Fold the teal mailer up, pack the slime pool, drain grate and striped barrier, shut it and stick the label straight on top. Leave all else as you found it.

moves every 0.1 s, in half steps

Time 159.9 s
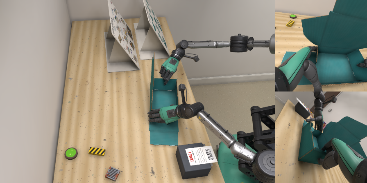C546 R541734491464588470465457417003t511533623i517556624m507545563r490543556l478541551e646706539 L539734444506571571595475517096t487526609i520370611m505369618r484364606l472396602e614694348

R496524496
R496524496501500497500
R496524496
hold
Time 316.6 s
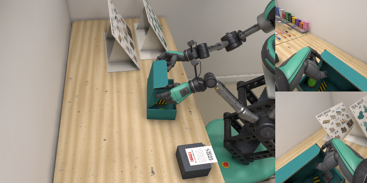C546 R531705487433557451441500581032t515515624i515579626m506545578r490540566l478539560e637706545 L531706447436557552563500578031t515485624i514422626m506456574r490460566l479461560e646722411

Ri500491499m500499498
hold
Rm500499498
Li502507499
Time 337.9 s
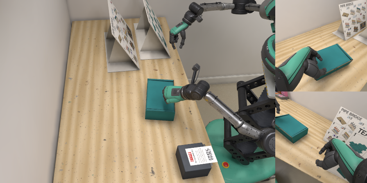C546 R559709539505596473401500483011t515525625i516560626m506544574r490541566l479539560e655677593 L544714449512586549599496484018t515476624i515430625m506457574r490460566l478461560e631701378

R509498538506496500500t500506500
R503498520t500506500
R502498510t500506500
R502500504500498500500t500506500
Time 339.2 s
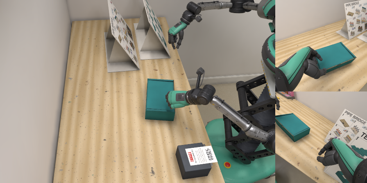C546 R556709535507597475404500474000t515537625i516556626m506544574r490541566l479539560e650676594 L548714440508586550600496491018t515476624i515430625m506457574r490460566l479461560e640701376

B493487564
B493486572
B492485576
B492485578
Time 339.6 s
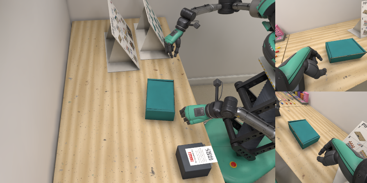C546 R551709514512597477411500455000t515537625i516556626m506544574r490541566l479539560e631676591 L562714419497586551599496511018t515476624i515430625m506457574r490460566l479461560e665701375

B492485577
B493485574
B493486567
B494488558
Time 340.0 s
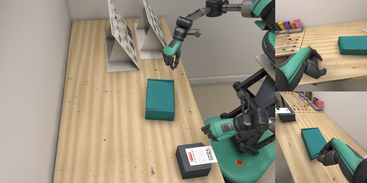C546 R550708491517597480422500437000t515537625i516556626m506544574r490541566l479539560e612676583 L581714400487586549595496532018t515476624i515430625m506457574r490460566l479461560e691701379

B495491548
B496493536
R499500497 L498500499 B498496522
hold
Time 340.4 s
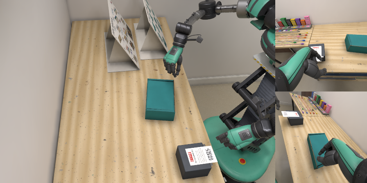C546 R551708479519597482430500429000t515537625i516556626m506544574r490541566l479539560e602676577 L592714393481586547590496542018t515476624i515430625m506457574r490460566l479461560e704701383

hold
hold
hold
hold
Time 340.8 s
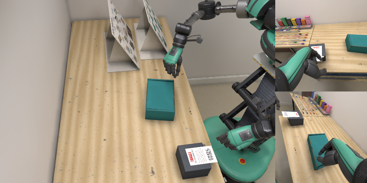C546 R551709479519597482430500429000t515537625i516556626m506544574r490541566l479539560e602676577 L592714392481586547590496543018t515476624i515430625m506457574r490460566l479461560e703701383

R466498522 L502504497488500509500
R430498543 L504508491478500519500
R413498552 L503510490473502522500
R416498552 L503510490473502522500
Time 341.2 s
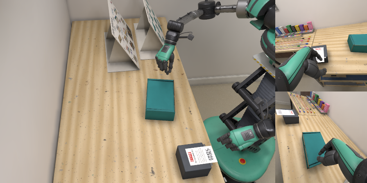C546 R540708486519597482430501429000t515537625i516556626m506544574r490541566l479539560e601675576 L592715390473589536590511542018t515476624i515430625m506457574r490460566l479461560e709702384

R425496546 L504510488472500524500
R436498539 L506510489474500525500
R455498526 L504512491475500524500
R471498518 L504512491473502522500
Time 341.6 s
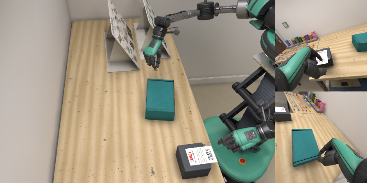C546 R526708494519596482430500429000t515537625i516556626m506544574r490541566l479539560e599674572 L592717387458588519586533538018t515476624i515430625m506457574r490460566l479461560e717704388

R486500509 L504512491473502522500
L506512489472500524500
R499498502 L504514488472500524500
L504514488473500522500
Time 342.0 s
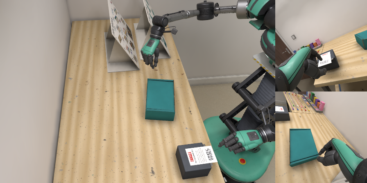C546 R524708495519597482430500429000t515537625i516556626m506544574r490541566l479539560e598674571 L593720384443582502579554528018t515476624i515430625m506457574r490460566l479461560e723707395

L504512491477500520500
L503510492481500518500
L502508494486500512500
L501506496490500507500
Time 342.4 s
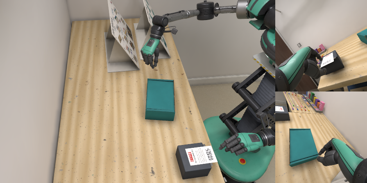C546 R524708495518597482430500429000t515537625i516556626m506544574r490541566l479539560e599674571 L593722382433574491572567520018t515476624i515430625m506457574r490460566l479461560e726709400

hold
hold
L500500500
hold
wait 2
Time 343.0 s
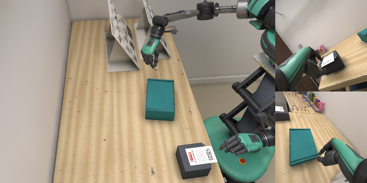C546 R524708495518597482430500429000t515537625i516556626m506544574r490541566l479539560e599674571 L593722382432573489571568518018t515476624i515430625m506457574r490460566l479461560e726710401

L486514499
L471528498
L465528496500500503500
L468516496
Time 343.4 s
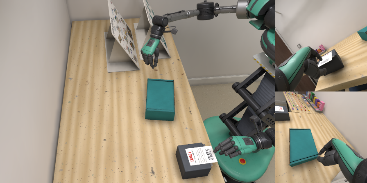C546 R524708495518597482430500429000t515537625i516556626m506544574r490541566l479539560e599674571 L587727381432572489570569518018t515476624i515430625m506457574r490460566l479461560e722712402

L472506497
L475500496
L484498498
hold
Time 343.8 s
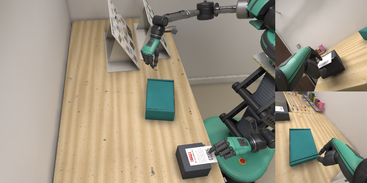C546 R524708495518597482430500429000t515537625i516556626m506544574r490541566l479539560e599674571 L583727381432572489570569518018t515476624i515430625m506457574r490460566l479461560e717713401

L500500500
hold
Lt500497500i500502500
Lt500495500i500505500
hold
Lt500496500i500505500
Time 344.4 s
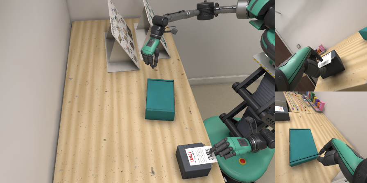C546 R524708495518597482430500429000t515537625i516556626m506544574r490541566l479539560e599674571 L583727381432572489570569518012t515472624i515434625m506457574r490460566l479461560e717713401

Lt500496500i500505500
Li500505500
Lt500496500i500505500
Lt500496500i500505500
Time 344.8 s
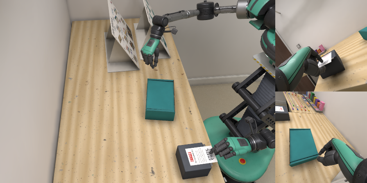C546 R524708495518597482430500429000t515537625i516556626m506544574r490541566l479539560e599674571 L583727381432572489570569518005t515468624i516440626m506457574r490460566l479461560e717713401

Lt500496500i501505500
Lt500496500i501505500
Lt500496500i501505500
Lt500496500i500505500
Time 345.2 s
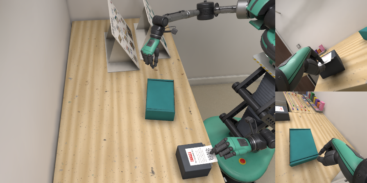C546 R524708495518597482430500429000t515537625i516556626m506544574r490541566l479539560e599674571 L583727381432572489570569518000t515464625i516445626m506457574r490460566l479461560e717713401

Lt500495500i500501500
Lt500497499i500502499
Lt500494498i501507498m500500499r500500499l500500499
Lt501493497i502510497m500500497r500500497l501500497
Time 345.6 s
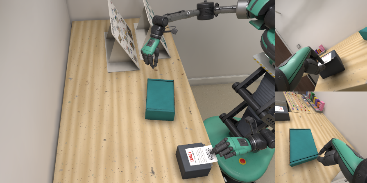C546 R524708495518597482430500429000t515537625i516556626m506544574r490541566l479539560e599674571 L583727381431572489570569518000t515463625i516446626m506457574r490460566l478461559e717713401

hold
Lm500500497r500500497l501500497
Lt500492498i501508497m500500497r500500497l500500498
Lm500500497l500500498
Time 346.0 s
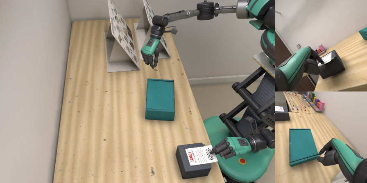C546 R524708495518597482430500429000t515537625i516556626m506544574r490541566l479539560e599674571 L583727381431572489570569518000t515463624i517447626m506456570r491460562l479461556e717713401

Lm500500497r500500497l500500498
L500498500m500500497l500499498
L498484499m500500497r499499498
L496468499
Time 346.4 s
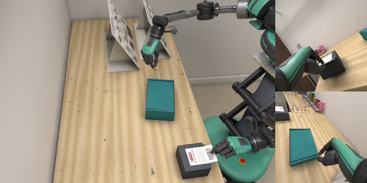C546 R524708495518597482430500429000t515537625i516556626m506544574r490541566l479539560e599674571 L583725381431572489570569518000t515461624i517447626m506456566r490459559l479460554e717713401

L494456498t501494498m500499498r500499498l500499499
L494448498
L491436498
L486424499
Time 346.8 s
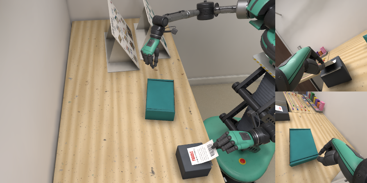C546 R524708495518597482430500429000t515537625i516556626m506544574r490541566l479539560e599674571 L581713380431572489570569518000t516460624i517449625m506455565r490459558l478459553e714712398

L478420506
L472426517
L464452551500504500500
R500500500 L455478584500508500500
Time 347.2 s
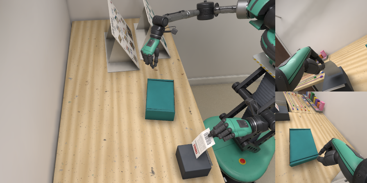C546 R524708495518597482430500429000t515537625i516556626m506544574r490541566l479539560e599674571 L574701387432572491571569517000t516460624i517449625m506455565r490459558l478459553e706711395

L452496601499508502500
L449500604499508502500
L449500604500508503500
L450500603500508503500
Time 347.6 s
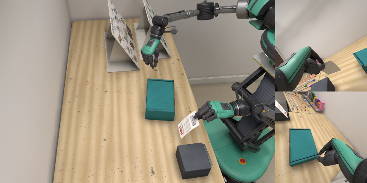C546 R524708495518597482430500429000t515537625i516556626m506544574r490541566l479539560e598674571 L564701409430571495570570513000t516460624i517449625m506455565r490459558l478459553e694717406

L452502604502508501500
L452500604500508500500e446508555
L452498604499508502500e446498532
L452500604500508503500e446488509
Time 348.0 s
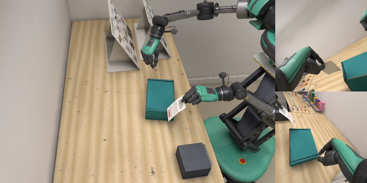C546 R524708495518597482430500429000t515537625i516556626m506544574r490541566l479539560e598674571 L553701431430571498571570508000t516460624i517449625m506455565r490459558l478459553e682719417

L452502601502508501500e441480498
L452500601502508501500e437474498
L452500601499508502500e433468500
L452500601499508502500e432466507
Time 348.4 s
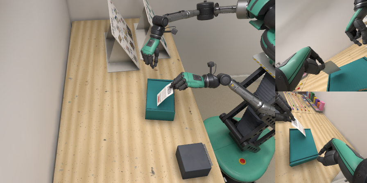C546 R524708495518597482430500429000t515537625i516556626m506544574r490541566l479539560e598674571 L543701452429570502570571505000t516460624i517449625m506455565r490459558l478459553e669714417

L457500590502508501500e442472524
L464500578502506501500e457484538
L475500554502504501500
L485498534
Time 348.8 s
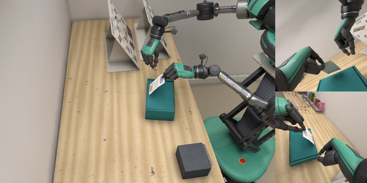C546 R524708495519597482430500429000t515537625i516556626m506544574r490541566l479539560e598674571 L536702467429570505570571503000t516460624i517449625m506455565r490459558l478459553e659710423

L494498515500502500500
L497498508
hold
hold
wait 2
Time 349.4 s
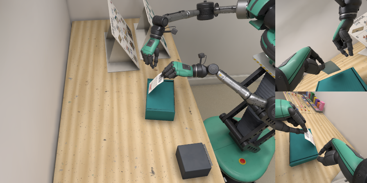C546 R524708495518597482430500429000t515537625i516556626m506544574r490541566l479539560e598674571 L535701468429570505570571502000t516460624i517449625m506455565r490459558l478459553e658709425

L500508503506494512500
L502516507510490523500e530526537
L506528509510492523500e528522529
L507530508506496515500e520512510
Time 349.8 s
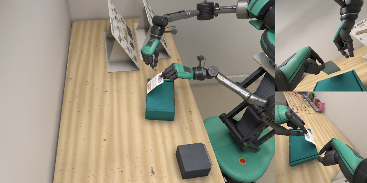C546 R524708495518597482430500429000t515537625i516556626m506544574r490541566l479539560e598674571 L535704469421561505561578509000t516460624i517449625m506455565r490459558l478459553e662713429

L512532504502498507500e514508495
L517532500e517510490
L522530497e523514492
L524528498e527514498
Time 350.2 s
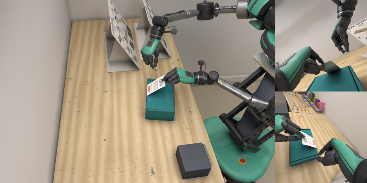C546 R524708495519597482430500429000t515537625i516556626m506544574r490541566l479539560e598674571 L538711469419559505559580511000t516460624i517449625m506455565r490459558l478459553e666715429

L521524498e524512498
L518520499e518508499
L513516500
L506510499
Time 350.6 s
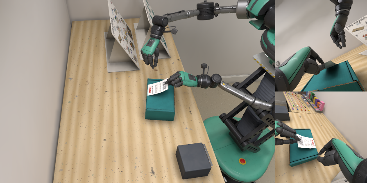C546 R524708495518597482430500429000t515537625i516556626m506544574r490541566l479539560e599674571 L542715469419559505559580511000t516460624i517449625m506455565r490459558l478459553e670717428

hold
hold
hold
L506496499
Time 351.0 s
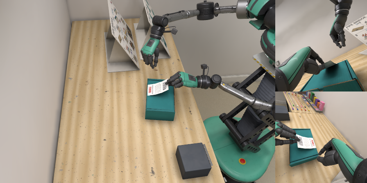C546 R524708495518597482430500429000t515537625i516556626m506544574r490541566l479539560e599674571 L542716469419559505559580511000t516460624i517449625m506455565r490459558l478459553e670717428

L511494498
L512498497
L512500497
hold
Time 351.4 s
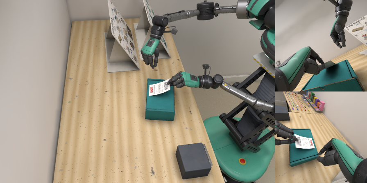C546 R524708495518597482430500429000t515537625i516556626m506544574r490541566l479539560e599674571 L544715469419559505559580511000t516460624i517449625m506455565r490459558l478459553e672718427

L504500498
hold
hold
hold
L502500501
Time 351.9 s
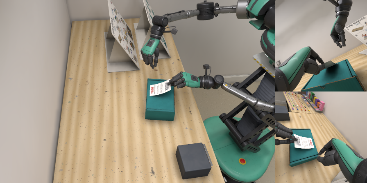C546 R524708495518597482430500429000t515537625i516556626m506544574r490541566l479539560e599674571 L545715468419559505559580511000t516460624i517449625m506455565r490459558l478459553e672718427

R501502496
R500516467 L506508499
R500530437500498500500 L510514500
R500538417 L511520498
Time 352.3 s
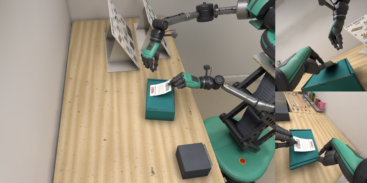C546 R524711489519597482430500428000t515537625i516556626m506544574r490541566l479539560e597676567 L546717469419559505559580511000t516460624i517449625m506455565r490459558l478459553e674719427

R500538417 L511520498
R498540419499500502500 L511520498
R499538424e489508444 L510518500
R501534446 L507510500
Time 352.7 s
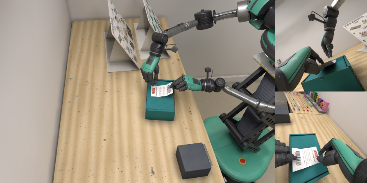C546 R524720472519596482431500428000t515537625i516556626m506544574r490541566l479539560e594679554 L548721468419559504559580511000t516460624i517449625m506455565r490459558l478459553e676720428

R500526470500500503500 L503504500
R500526487
R501524496
R500516500
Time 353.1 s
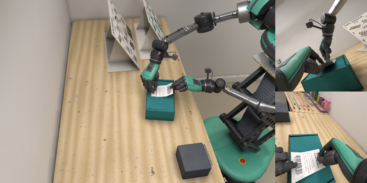C546 R524725468518597482430499428000t515537625i516556626m506544574r490541566l479539560e594680550 L548722468419559505559580511000t516460624i517449625m506455565r490459558l478459553e677720428

hold
Ri500501499
hold
Rt499500499 Li500504499r500499500
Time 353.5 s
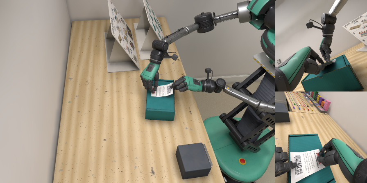C546 R524725468518597482430499428000t516537625i516556625m506544574r490541566l479539560e594680550 L548722468419559505559580511000t515460624i517449625m506455565r490459558l478459553e677720428

Lt500499500i500501500
Lt500501500i500499500r500501500
Ri500500501 Lt500502500r500501500
Lt500502500i500498500
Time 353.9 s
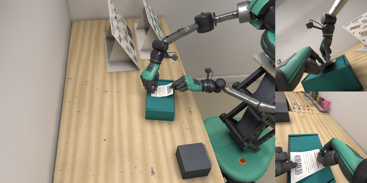C546 R524725468518597482430499428000t516537624i516556625m506544574r490541566l479539560e594680550 L548722468419559505559580511000t515461624i517448625m506455565r491459558l478459553e677720428

Rt500506498i501495498l500500499 Lt500503500i500497500
Rt501515495i502487494m500500497r500500497l500500497 Lt500506500i499492500m500500502r500500501l500500501
Rt500499501i499502501m500500501r500500501l500499500 Lt500509500i499491500m500499503r500500502
Rm500500501l500500501 Lt500510500i499492500m500501507r499499504l501503503
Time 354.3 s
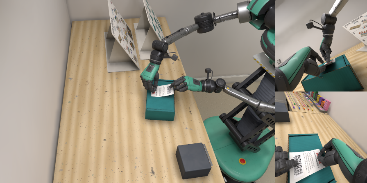C546 R524726468518597482430499428000t516541623i517553624m506544573r490541564l478539558e594680550 L548722468419559505559580511004t515467624i516441625m506455566r491459559l478459553e677720428

Rt499495502r500500502 Lt500508500r499500504l501502503
R502506501 Lt500505500i499498500m500500503r500500504l501501503
Rt499496501i499505501 Lm500500502r500500502l500500502
Lm500500502r500500502l500500502
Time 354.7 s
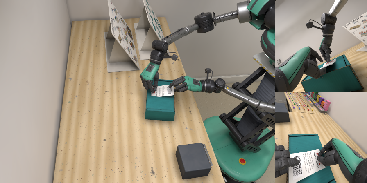C546 R524725468518597482430499428000t515539624i516553625m506544574r490541566l478539560e594680550 L548722468419559505559580511013t515475624i515437625m506456572r490459563l479461557e677720428

Rt499495501i499506501 Lt501500500r500500502l500500502
Lm500500502
L503500500t501498500m500500501r500501501l500500501
Ri499505501 L510498500r500501501l500500501
